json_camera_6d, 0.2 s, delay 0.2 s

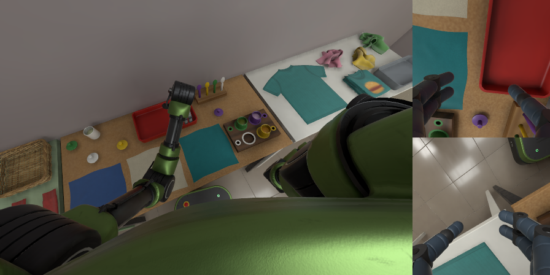R 587 3 693, 0 41 91, -100 -6 3, 50, tips 0 -34 146, 12 33 147, -12 33 147. L -110 -119 766, 1 42 91, -42 -82 38, 77, tips 0 48 146, 12 -46 147, -12 -46 146. Base. Camera 795, 0 -42 -91
{"right": {"position": [0.587, 0.003, 0.693], "rotation": [-0.069, 0.908, -0.413, -0.998, -0.061, 0.032], "gripper": 0.050, "thumb": [0.000, -0.034, 0.146], "index": [0.012, 0.033, 0.147], "middle": [-0.012, 0.033, 0.147]}, "left": {"position": [-0.110, -0.119, 0.766], "rotation": [-0.906, 0.388, -0.170, -0.424, -0.821, 0.382], "gripper": 0.077, "thumb": [0.000, 0.048, 0.146], "index": [0.012, -0.046, 0.147], "middle": [-0.012, -0.046, 0.146]}, "base": [0.000, 0.000, 0.000]}

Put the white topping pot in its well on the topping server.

{"right": {"position": [0.587, 0.003, 0.693], "rotation": [-0.069, 0.908, -0.413, -0.998, -0.061, 0.033], "gripper": 0.050, "thumb": [0.000, -0.034, 0.146], "index": [0.012, 0.032, 0.147], "middle": [-0.012, 0.032, 0.147]}, "left": {"position": [-0.227, -0.115, 0.764], "rotation": [-0.803, 0.540, -0.251, -0.596, -0.729, 0.338], "gripper": 0.078, "thumb": [0.000, 0.047, 0.146], "index": [0.012, -0.047, 0.147], "middle": [-0.012, -0.047, 0.146]}, "base": [0.000, 0.000, 0.000]}
